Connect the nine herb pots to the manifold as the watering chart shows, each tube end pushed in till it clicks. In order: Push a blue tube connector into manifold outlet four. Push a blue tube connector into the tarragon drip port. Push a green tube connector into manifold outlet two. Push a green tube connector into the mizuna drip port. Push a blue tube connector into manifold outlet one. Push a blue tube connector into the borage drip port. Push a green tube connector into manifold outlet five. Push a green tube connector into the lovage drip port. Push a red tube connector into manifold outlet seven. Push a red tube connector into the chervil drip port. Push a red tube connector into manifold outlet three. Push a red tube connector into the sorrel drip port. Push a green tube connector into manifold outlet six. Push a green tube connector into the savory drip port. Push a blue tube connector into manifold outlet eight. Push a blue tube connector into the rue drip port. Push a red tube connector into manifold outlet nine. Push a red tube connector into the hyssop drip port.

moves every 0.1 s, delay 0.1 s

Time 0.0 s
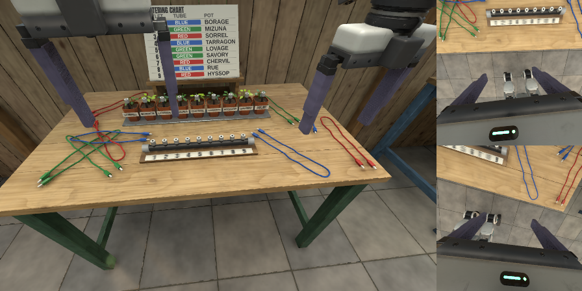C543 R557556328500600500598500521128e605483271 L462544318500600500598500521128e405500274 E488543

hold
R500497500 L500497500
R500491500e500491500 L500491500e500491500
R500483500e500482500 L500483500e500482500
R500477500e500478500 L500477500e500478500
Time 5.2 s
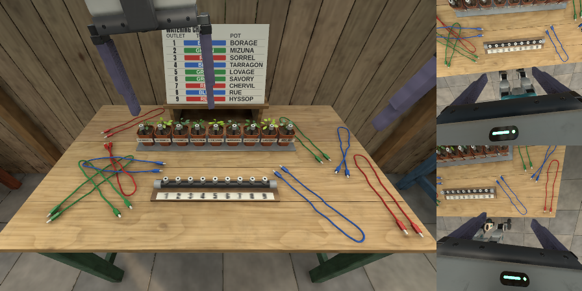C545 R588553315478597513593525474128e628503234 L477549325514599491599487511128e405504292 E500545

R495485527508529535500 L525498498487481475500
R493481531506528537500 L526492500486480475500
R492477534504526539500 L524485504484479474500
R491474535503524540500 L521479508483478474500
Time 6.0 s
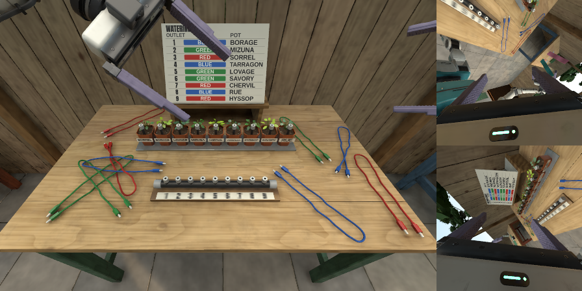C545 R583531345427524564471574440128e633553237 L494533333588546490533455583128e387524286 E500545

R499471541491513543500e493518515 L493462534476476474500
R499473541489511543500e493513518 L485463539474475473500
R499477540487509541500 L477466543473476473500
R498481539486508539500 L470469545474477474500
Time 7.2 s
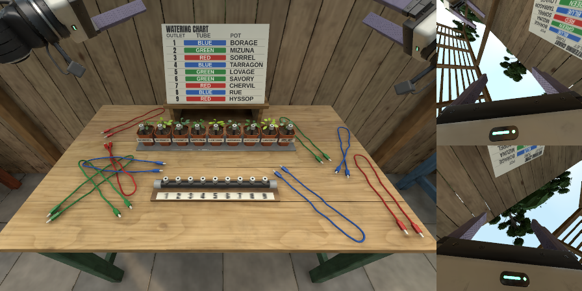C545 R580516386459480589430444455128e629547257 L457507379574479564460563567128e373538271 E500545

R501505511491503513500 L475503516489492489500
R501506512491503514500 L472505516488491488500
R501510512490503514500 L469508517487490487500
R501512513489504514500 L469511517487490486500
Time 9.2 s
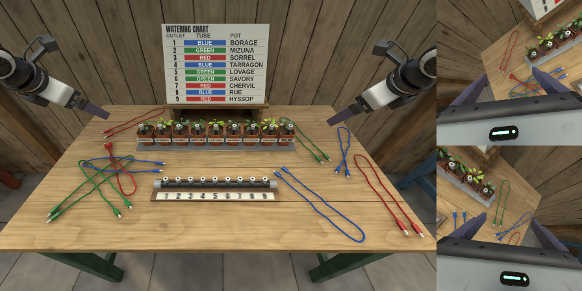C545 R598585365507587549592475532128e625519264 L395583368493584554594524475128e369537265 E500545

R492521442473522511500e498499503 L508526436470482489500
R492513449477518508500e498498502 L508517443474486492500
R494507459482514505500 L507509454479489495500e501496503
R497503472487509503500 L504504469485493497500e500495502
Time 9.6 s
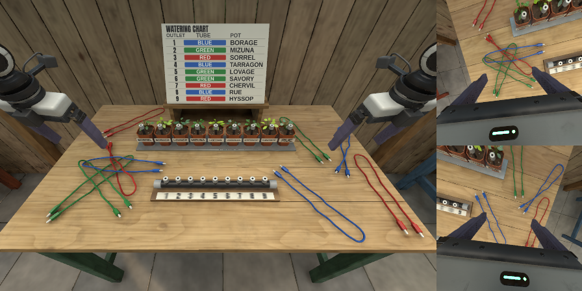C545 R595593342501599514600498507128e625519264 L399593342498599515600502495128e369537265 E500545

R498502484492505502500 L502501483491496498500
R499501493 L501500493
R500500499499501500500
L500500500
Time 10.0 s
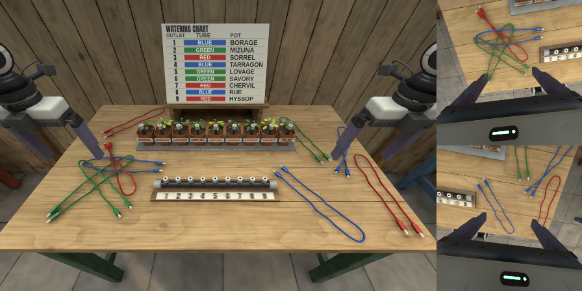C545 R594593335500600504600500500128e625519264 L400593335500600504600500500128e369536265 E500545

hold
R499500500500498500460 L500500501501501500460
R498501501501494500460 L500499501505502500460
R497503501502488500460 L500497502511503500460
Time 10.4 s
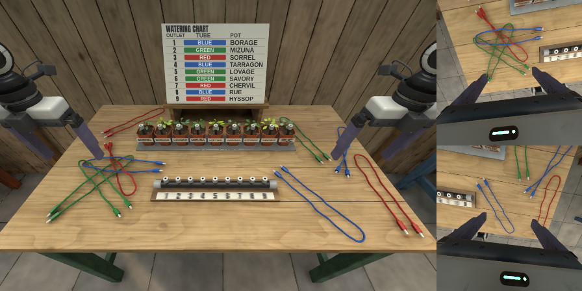C545 R594593335499600504600500502128e625519264 L400593335500600505600500499128e368536263 E500545

R495505501504478501500 L500494504520505500500
R494506502506470502460 L501490506527508499460
R492507502507466501460 L502486507531511499460
R490508503508465500474 L504482510532513498460
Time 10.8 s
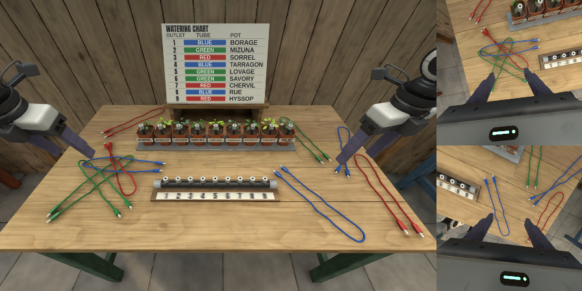C545 R592596336495599509593501538088e627522262 L400590338502593537599501490065e361536244 E500545

R489508503509464500500e505505491 L505479512532515497470
R489508503509465499500e505504491 L506476512529517496500
R490508503510466498500e504506493 L506474512522519494500
R490509503510467497500e504507493 L505474513515520492500
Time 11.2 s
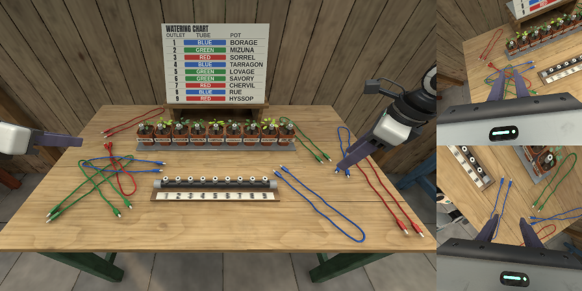C545 R587599337489598519560492580062e629525258 L403581342520568571594506468024e360534224 E500545

R489509503510467496500e504507493 L502480512509517492500
R488509503511466496500e503506494 L501486508504513493500
R487510503512465495500 L502492504501509496500
R488510504513465494500 L502496502500505498500
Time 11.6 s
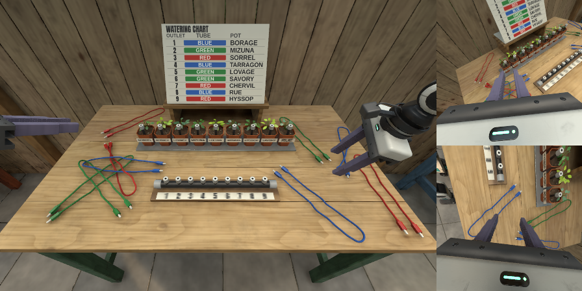C545 R581604339482594528505472596062e630527256 L404572346544556570584501446024e360535225 E500545

R488510503513466493500 L501498501
R488511503514467493500
R487511504515467492500 L500500500
R487510503515467491500e500503499
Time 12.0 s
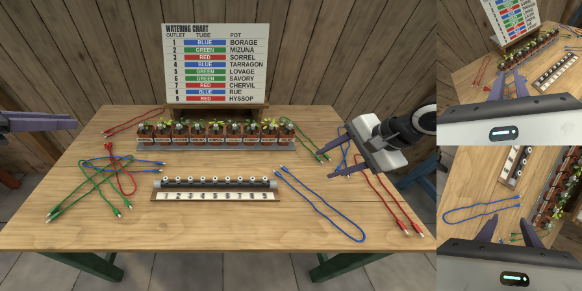C545 R577608340477590536461458582062e631531254 L404572347545556570584500445024e360535226 E500545

R488510504515468490500
R488511504516468490500
R488512504516469489500
R488512504517470488500
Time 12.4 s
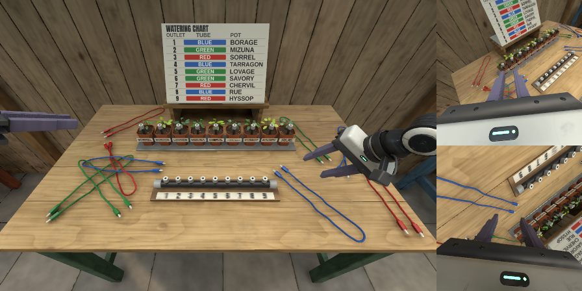C545 R571613342471585544422452541062e631532254 L404572347545556570584500445024e360535226 E500545

R487512504518470487500
R487512504518470487500
R488513505518471486500
R489514505519472486500
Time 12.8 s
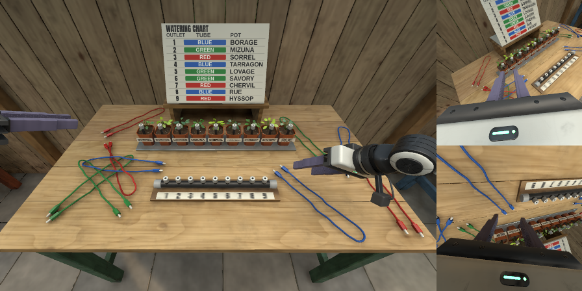C545 R565619344465578552406469483062e631535256 L404572347545556570584500445024e360535226 E500545

R490514505518474486500
R490514506517477486500
R491514506513483490500
R493513505508490494500
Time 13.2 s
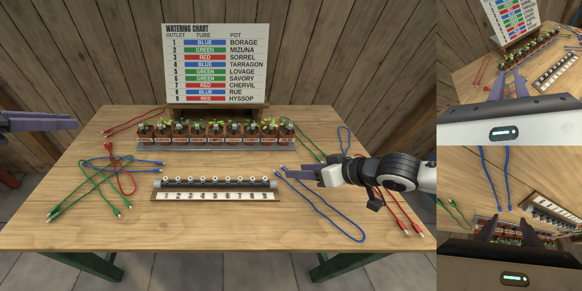C545 R561625346461572557414494449062e629538259 L404572347545556570584500445024e360535226 E500545

R496510504504496497500
R498506503
R499502501500500500500
R500500501
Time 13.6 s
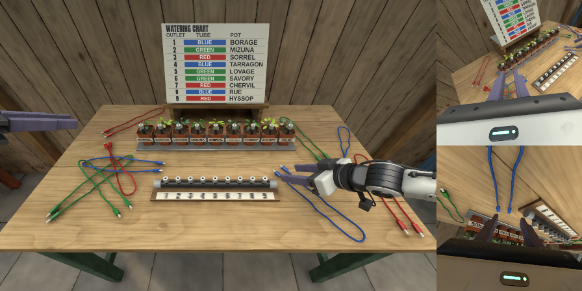C545 R559628348460571558417500444062e628540261 L404572347545556570584500445024e360535226 E500545

hold
hold
R500500500500500500465
hold
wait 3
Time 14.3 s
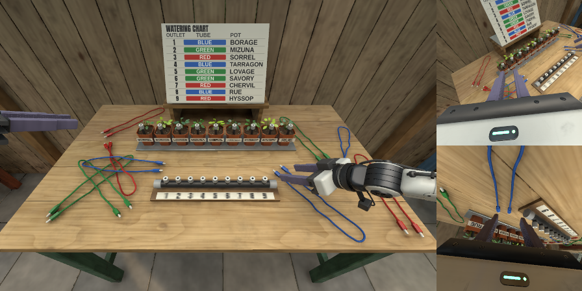C545 R559628348460571558417500444047e628540261 L404572347545556570584500445024e360535226 E500545

hold
hold
hold
R500500501
R496504507500499500500
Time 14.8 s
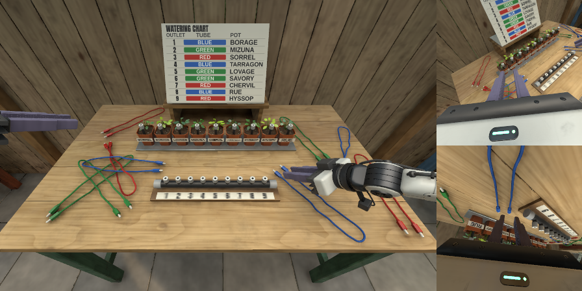C545 R559628348460571558417500444027e628540261 L404572347545556570584500445024e360535226 E500545

R491509513500498500500
R489514515500497500500
R490517514
R493517511500499500500
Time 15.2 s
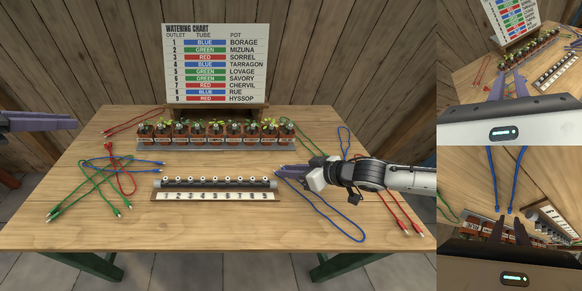C545 R555634354458571557419500441027e623543270 L404572347545556570584500445024e360535226 E500545

R495516507
R498513503
R500510501
R500505500
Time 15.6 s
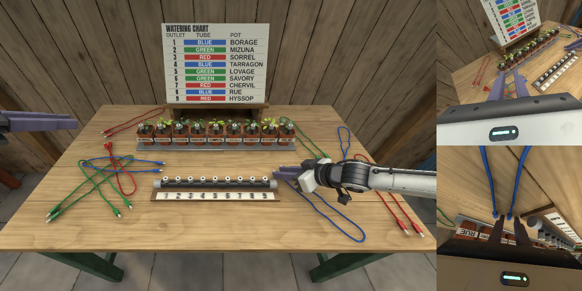C545 R554640356458571557420500441027e621547272 L404572347545556570584500445024e360535226 E500545

hold
hold
hold
R500500500500500500473
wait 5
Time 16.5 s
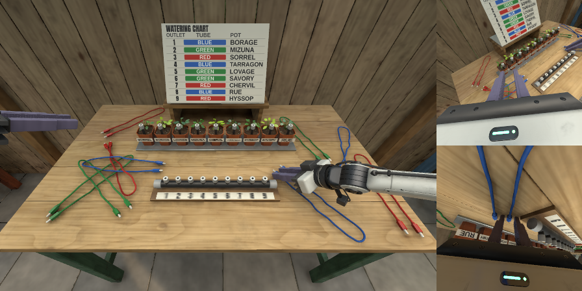C545 R553640356458571557420500441027e621547272 L404572347545556570584500445024e360535226 E500545

hold
hold
hold
hold
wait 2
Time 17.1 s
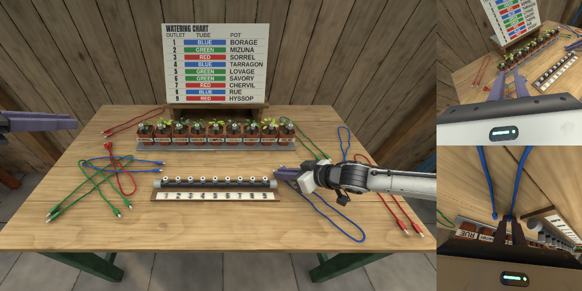C545 R553640356458571557420500441013e621547272 L404572347545556570584500445024e360535226 E500545

R499492501
R497484503499502502500
R491477505494509508500
R486473507488517514500
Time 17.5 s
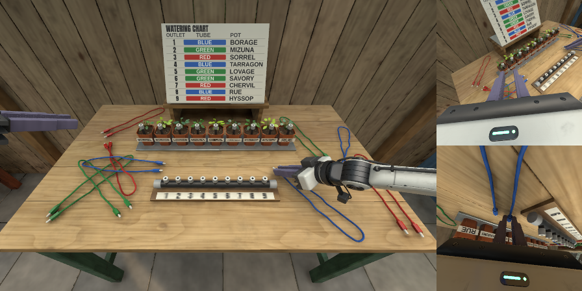C545 R552634357457570557416493446013e621544273 L404572347545556570584500445024e360535226 E500545

R480472508485521518500e498496503
R476474507485523520500e497504503
R475478506484524521500e495505506
R473479506484525520500e493507508
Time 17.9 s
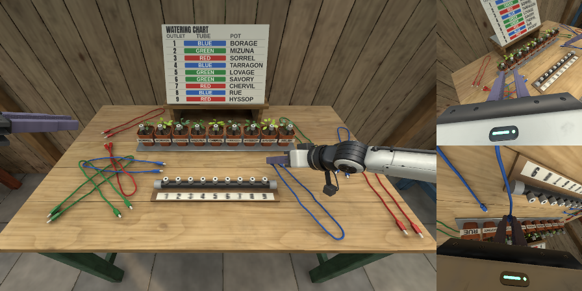C545 R540622361456571555412455488013e619543275 L404572347545556570584500445024e360535226 E500545

R470481504484524520500e491507510
R470483502484524520500
R469485500484525520500
R469485500484525520500
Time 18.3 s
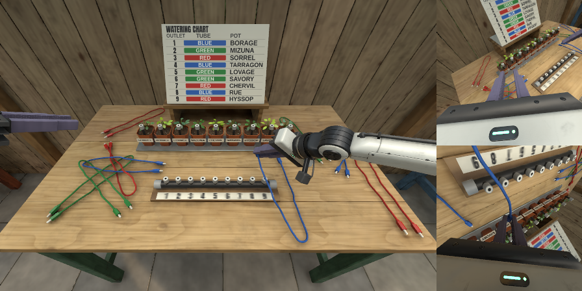C545 R529616361455571554429435527013e615547279 L404572347545556570584500445024e360535226 E500545

R469487498483524520500
R468488496483524520500
R468489495483525520500
R468490493483525520500
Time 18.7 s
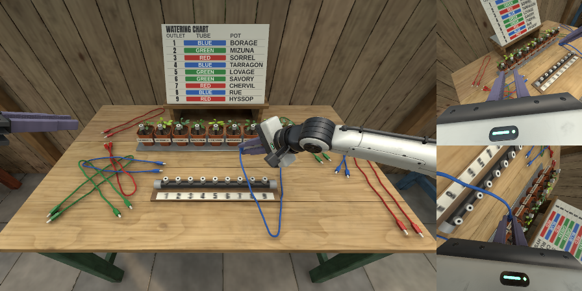C545 R515610360453571553467431564013e609552284 L404572347545556570584500445024e360535226 E500545

R469491492483525520500
R469493490482525520500
R470494488482524520500e482514509
R471495486482524519500
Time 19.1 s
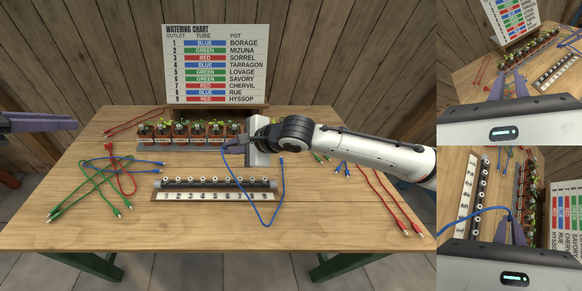C545 R501607356452571552515448584013e602559288 L404572347545556570584500445024e360535226 E500545

R472497484482525519500
R473498482482525519500
R477501481483524518500
R480503481484521517500
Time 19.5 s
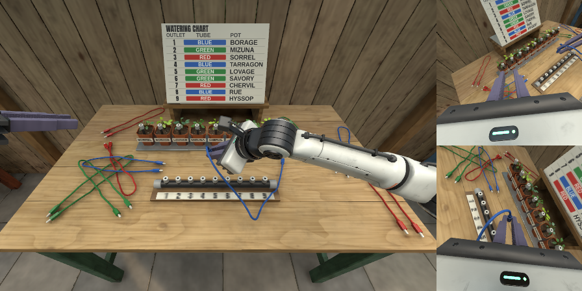C545 R490606348451571551557481580013e593568289 L404572347545556570584500445024e360535226 E500545

R485506482488516513500
R491507485492510508500
R495506490
R498505495
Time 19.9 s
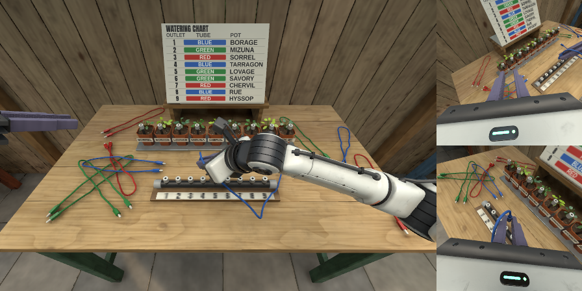C545 R485609341450571550570500571013e590574287 L404572347545556570584500445024e360535226 E500545

hold
R500501500
hold
R501500500500501500500
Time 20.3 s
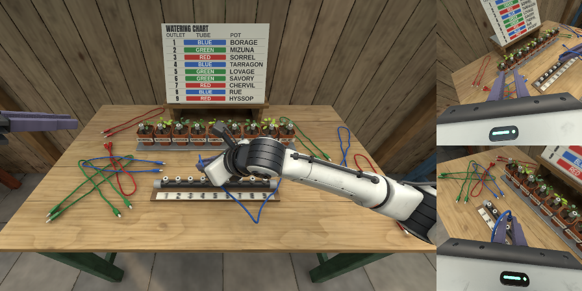C545 R485609341450571550570500571013e590575287 L404572347545556570584500445024e360535226 E500545

hold
hold
hold
hold
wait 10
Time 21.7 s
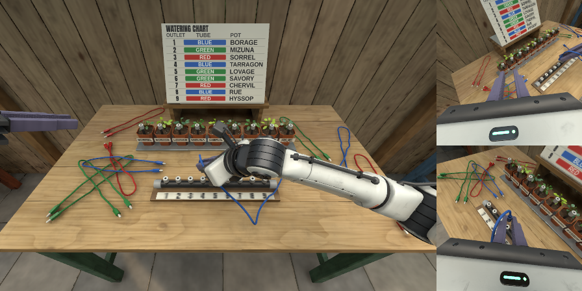C545 R485609341450570550571500571013e590575287 L404572347545556570584500445024e360535226 E500545

hold
hold
hold
hold
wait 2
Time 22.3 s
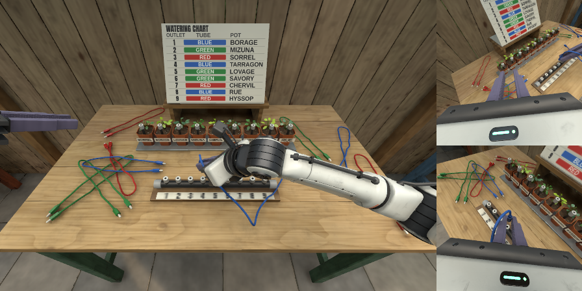C545 R485609341450570550571500571013e590575287 L404572347545556570584500445024e360535226 E500545

hold
hold
hold
R500508500
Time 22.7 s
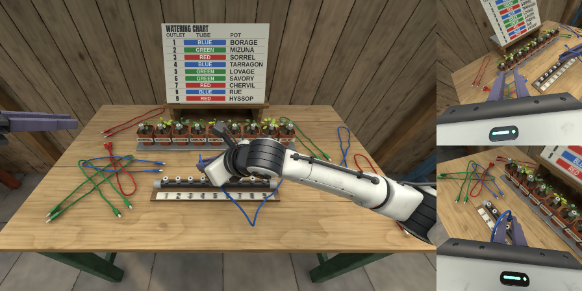C545 R485609341450570550571500571013e590575287 L404572347545556570584500445024e360535226 E500545

R499516500499500500500
R499521499
R500522499
R500519499
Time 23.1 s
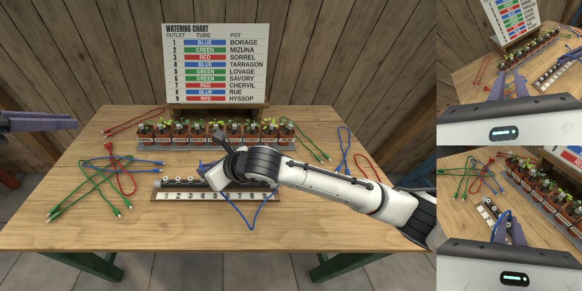C545 R485618341450571550571501571013e590579285 L404572347545556570584500445024e360535226 E500545

R500515500
R500511500e500501499
R500510500
R501509500500500499500
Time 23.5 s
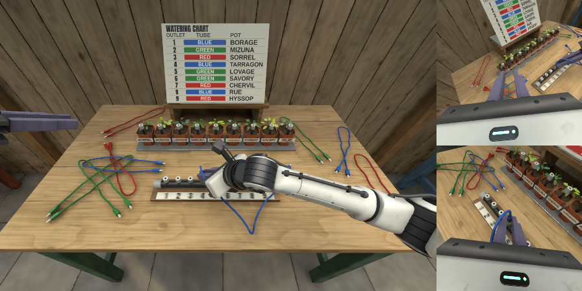C545 R485623341450571550571500570013e590580284 L404572347545556570584500445024e360535226 E500545

R500510500
R500512499
R500512499
R500514499
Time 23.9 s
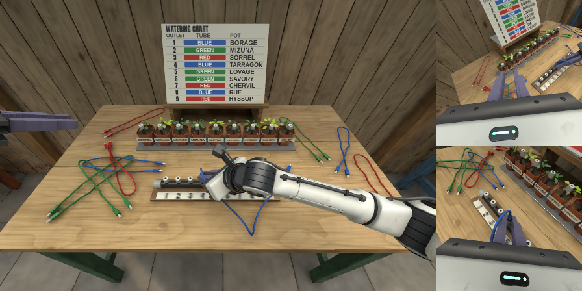C545 R485625341450570551571499571013e590581283 L404572347545556570584500445024e360535226 E500545

R499513499
hold
hold
R500507499
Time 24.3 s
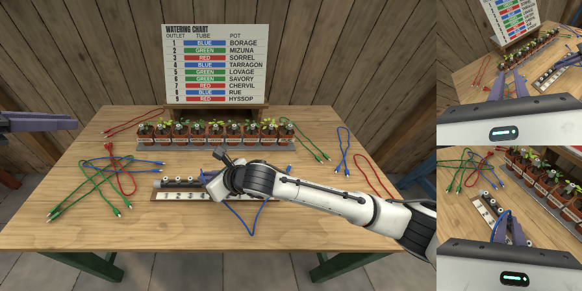C545 R485626341450570551571499571013e589582283 L404572347545556570584500445024e360535226 E500545

R500503499
hold
hold
hold
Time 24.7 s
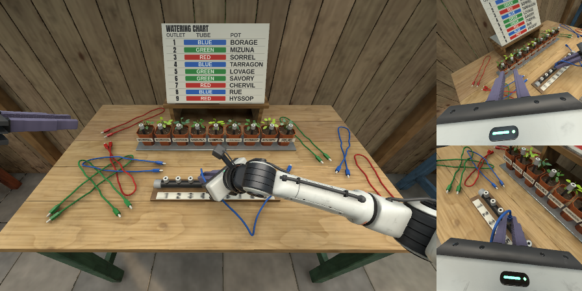C545 R485626341450571550571500571013e589581283 L404572347545556570584500445024e360535226 E500545

hold
R500500500500500500500
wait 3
R500500500500500500514
R500500500500500500511
hold
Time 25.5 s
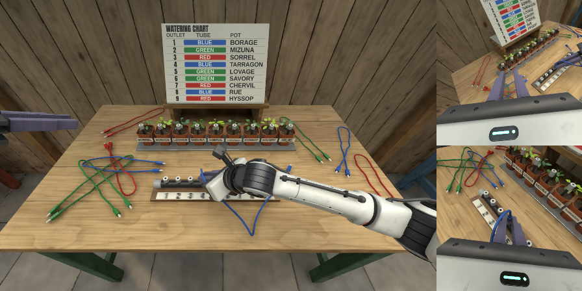C545 R485626341450570550571500571022e590581282 L404572347545556570584500445024e360535226 E500545

hold
hold
R502497497499500500500
R505494493
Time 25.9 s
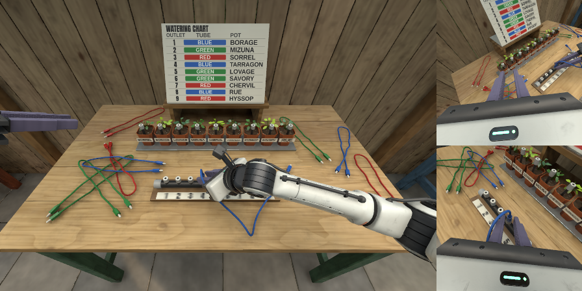C545 R486625340450571550571500571024e590581282 L404572347545556570584500445024e360535226 E500545

R509488490
R512482488
R512475488
R511469488
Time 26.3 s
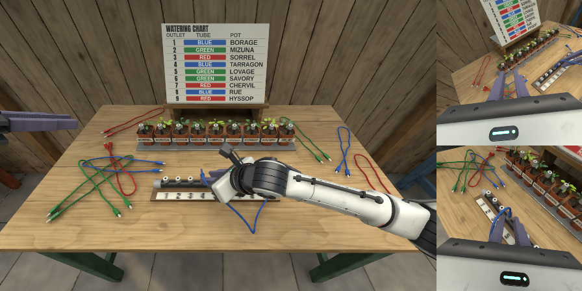C545 R490618336450571550571500571024e595579281 L404572347545556570584500445024e360535226 E500545

R511461492501499497500
R512456496502497494500
R517455500506493487500
R524458503509488479500e504458520
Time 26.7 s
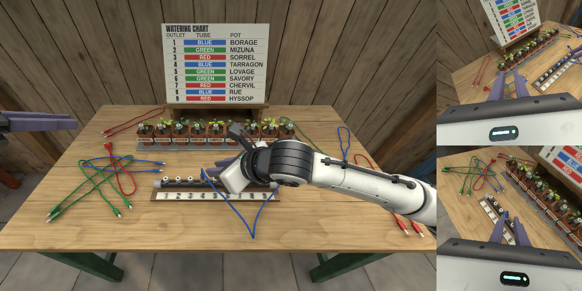C545 R496599333455573551567490574024e598568286 L404572347545556570584500445024e360535226 E500545

R530466506510485474500e505455517
R535475508510483472500
R538484509510482471500
R540491510509482470500
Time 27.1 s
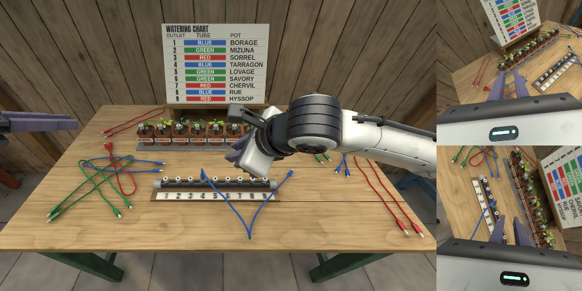C545 R511588336473580554535456583024e601551291 L404572347545556570584500445024e360535226 E500545

R541499511507482470500
R541504513505482470500
R540508513504482470500
R540512513503482470500
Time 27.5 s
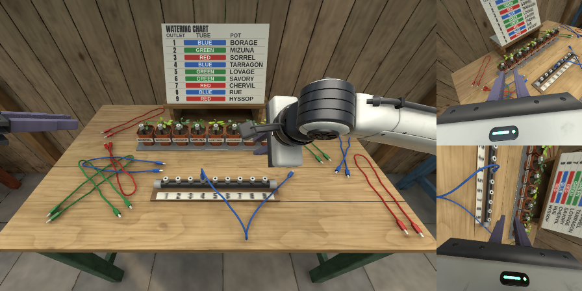C545 R531590342498582557482443580024e605543289 L404572347545556570584500445024e360535226 E500545

R540517513501483470500
R538521513500483470500
R537525513499483471500
R535529513498483471538e499497501
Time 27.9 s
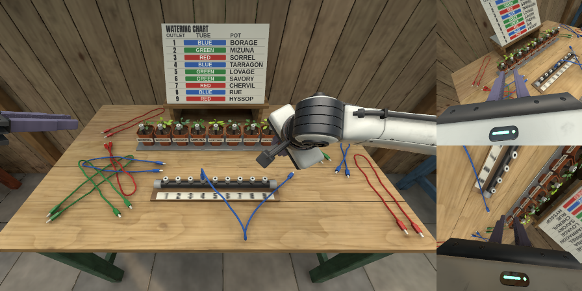C545 R548600348519579559440462570024e607542288 L404572347545556570584500445024e360535226 E500545

R533535513497484472500
R529539513496486473500
R524543511495488477500
R519544510496491482500
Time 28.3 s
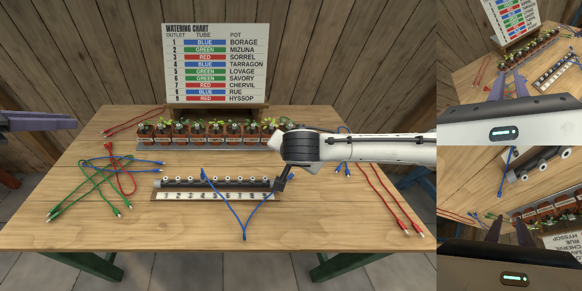C545 R560617354536572559418494557062e604544290 L404571347545556570584500445024e360535226 E500545

R513539507498494490500
R506530504499498497500
R502518502
R501509502500500500500
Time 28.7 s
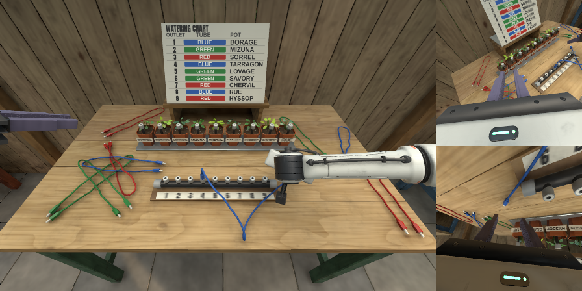C545 R563628356538571559416500554062e601550291 L404571347545556570584500445024e360535226 E500545

R500504500
hold
R500500500
hold
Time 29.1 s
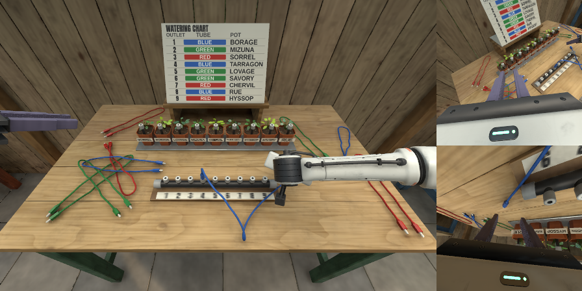C545 R563629356538571559416500554062e601550291 L404571347545556570584500445024e360535226 E500545

R500500500500501500465
R502504498500505500500
R505508496500511500500
R506512494500515500500
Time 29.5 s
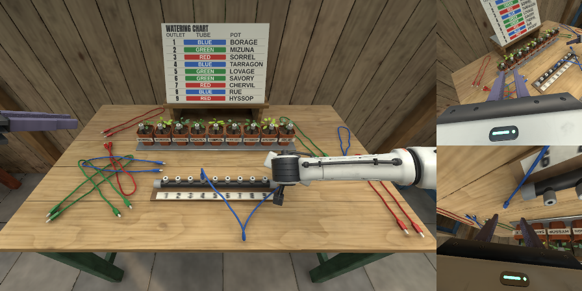C545 R564631354545571555422500563048e599552292 L404571347545556570584500445024e360535226 E500545

R506515494500514500500
R505516496500509500500
R503516498500504500500
R501514499
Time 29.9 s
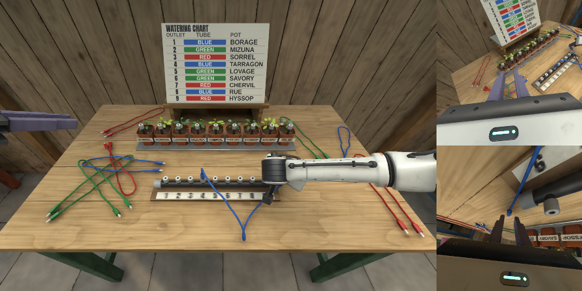C545 R566637353551571549430500572027e594557294 L404571347545556570584500445024e360535226 E500545

R501511499
R500506500
R500502500500500500473
hold
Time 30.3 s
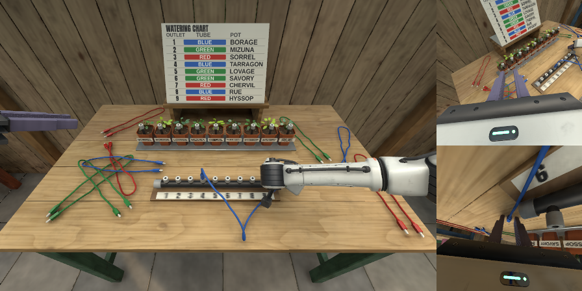C545 R566640353551571549430500572027e594559293 L404571347545556570584500445024e360535226 E500545

hold
hold
hold
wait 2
R500493500
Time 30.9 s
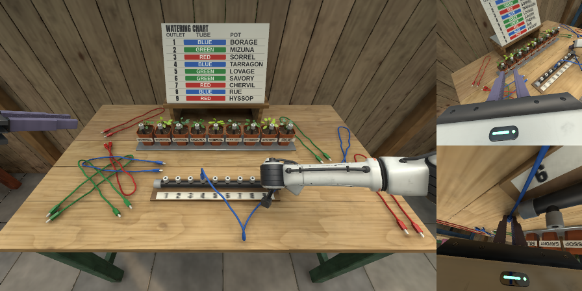C545 R566640353551571549430500572013e594559293 L404571347545556570584500445024e360535226 E500545

R500484500e503488502
R498469501502502503500
R496456503504504507500
R491451508507509515500
